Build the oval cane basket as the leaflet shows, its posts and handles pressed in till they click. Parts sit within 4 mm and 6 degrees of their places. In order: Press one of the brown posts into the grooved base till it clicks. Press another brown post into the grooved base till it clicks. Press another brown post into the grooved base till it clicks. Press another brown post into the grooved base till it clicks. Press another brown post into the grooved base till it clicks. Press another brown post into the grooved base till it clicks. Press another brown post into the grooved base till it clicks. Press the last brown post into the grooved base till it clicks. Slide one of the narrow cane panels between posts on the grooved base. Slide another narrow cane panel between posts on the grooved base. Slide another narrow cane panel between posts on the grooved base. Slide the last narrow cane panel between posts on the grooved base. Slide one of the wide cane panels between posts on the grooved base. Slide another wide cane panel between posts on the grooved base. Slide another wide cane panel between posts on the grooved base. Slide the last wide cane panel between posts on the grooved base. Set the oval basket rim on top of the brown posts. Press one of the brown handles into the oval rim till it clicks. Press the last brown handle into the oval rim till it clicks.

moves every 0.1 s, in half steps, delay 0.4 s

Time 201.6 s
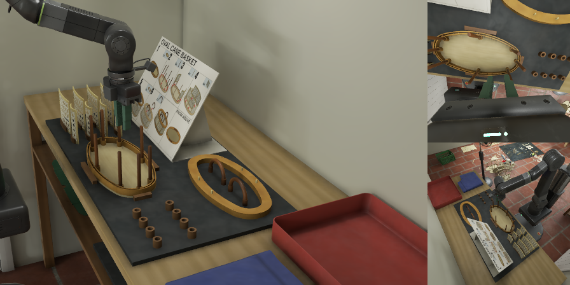C526 R444659603500600500570500429024e363560600

R425510597502432500500
R425510597502434500500
R425508597500436502500
R423510597500442502500
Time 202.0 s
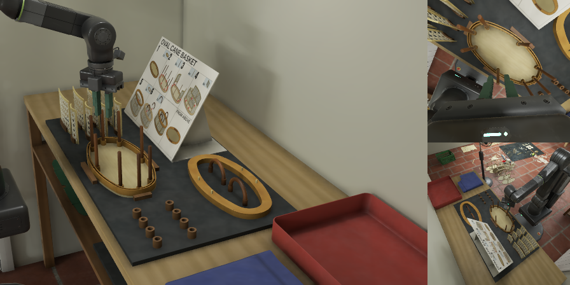C526 R427660624500600499595500470024e350558600

R425510597502448500500
R433514587502458500500
R445518572502470502500
R467526544502484502500
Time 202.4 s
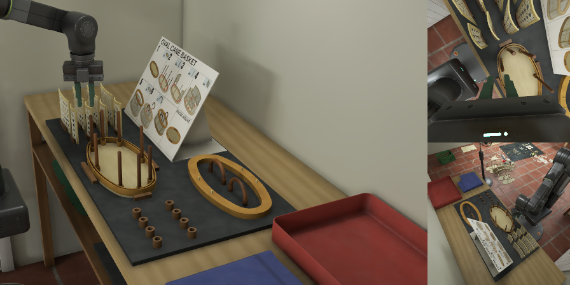C526 R410662645500600499598500519024e345558598

R487530517
R496520506
hold
R500500500
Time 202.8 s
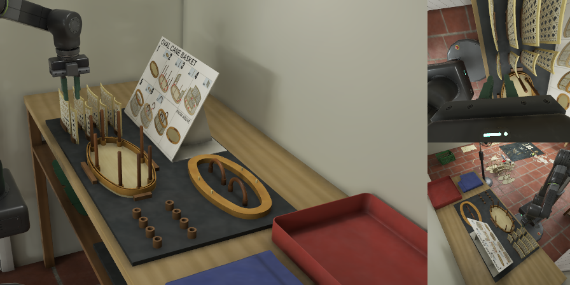C526 R397665662501600499589500546024e346558601

hold
hold
hold
R502502498
hold
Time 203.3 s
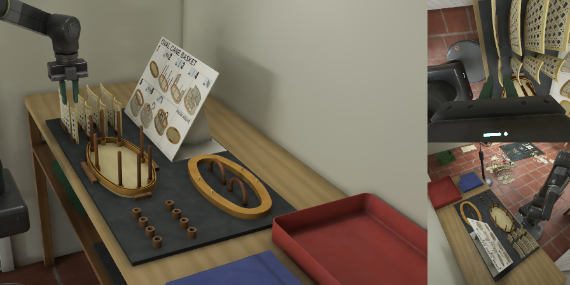C526 R396669663500600500589500546024e347558604

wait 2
R500518498
R502536498
R502546500
R500548498
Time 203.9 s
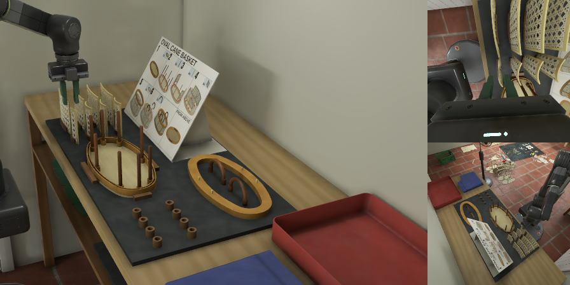C526 R396669663500600500589500546024e347558604

R500540498
R500526498
hold
R498502498
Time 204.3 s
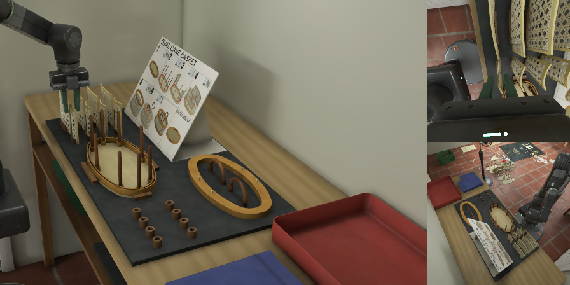C526 R396677663500600500589500546024e350559608

hold
hold
R500500500500500500476
hold
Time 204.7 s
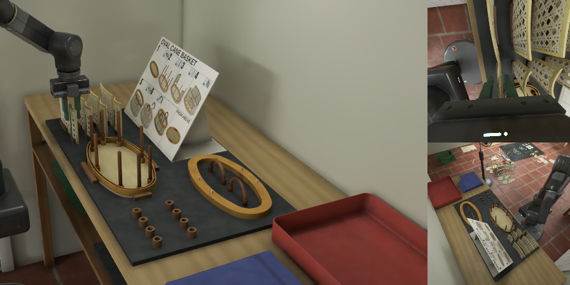C526 R396682663500600500589500546024e352560613

hold
R500498498
hold
hold
hold
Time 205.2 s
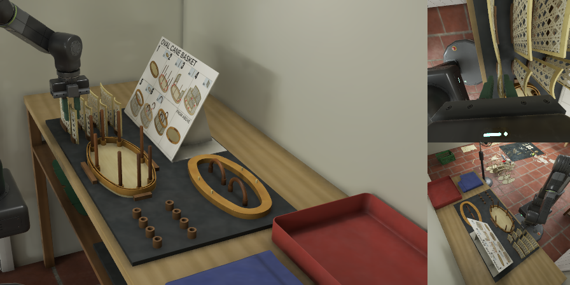C526 R396682663500600500589500546011e352560613

hold
R500472500
R500442500500506500500
R500418500500532500500
R500406498500562500500
R500406498500582500500
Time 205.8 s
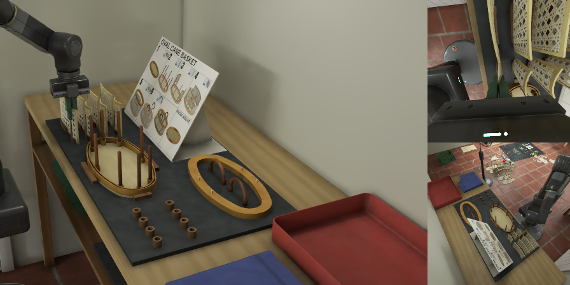C526 R396681663500600500589500546003e352560613

R502414498500588500500
R510424499500590500500
R522432498500590500500
R540448497500590500500
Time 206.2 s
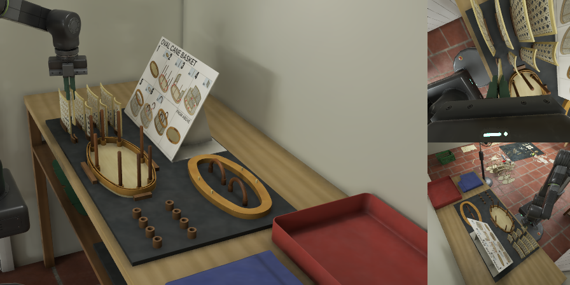C526 R396663663500600500599500515003e346558602

R557466494500590502500
R569484493500590500500
R575500492500590500500
R581516492500590500500
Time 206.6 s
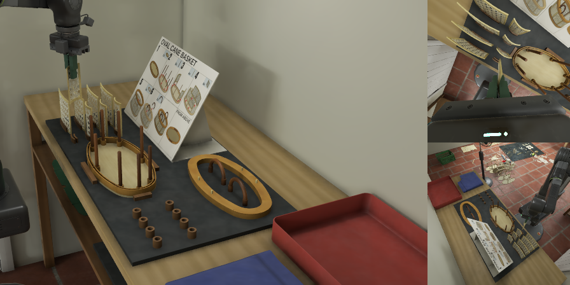C526 R400646662500600500586500448003e343558596

R583532490500586498500
R565568493500564498500
R542598495500540498500
R520606497500518500500
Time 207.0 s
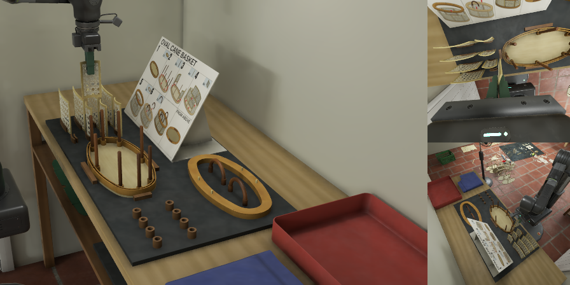C526 R415644661499600500532500405003e348558602

R504594498
R498570498500500498500
R498544498
R498520498
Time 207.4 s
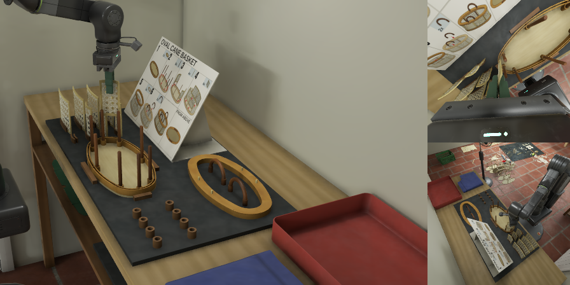C526 R428661660499600500490500401003e359560612

hold
R498498500
hold
hold
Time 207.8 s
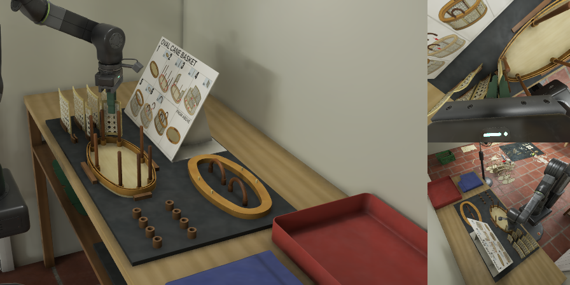C526 R428675660500600500489500401003e365563618

hold
hold
R498498498
hold
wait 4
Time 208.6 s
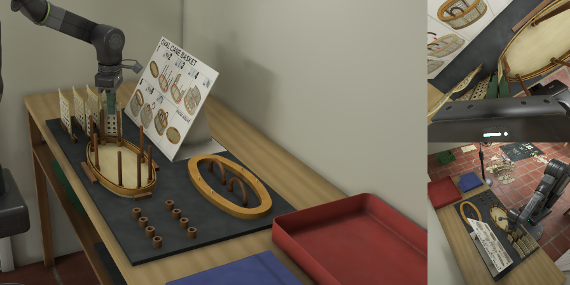C526 R428675660500600500489500401003e365563618

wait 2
R500504498500502500500
R500508498500504500500
R500510498
R498510500
R498510500
R498510498
R500510498
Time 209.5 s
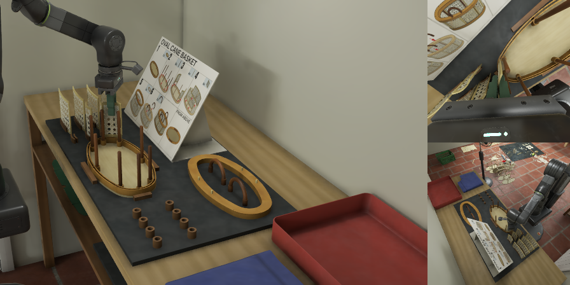C526 R428676659500600500488500401003e365563619

R500510498
R498510500
R498510500
hold
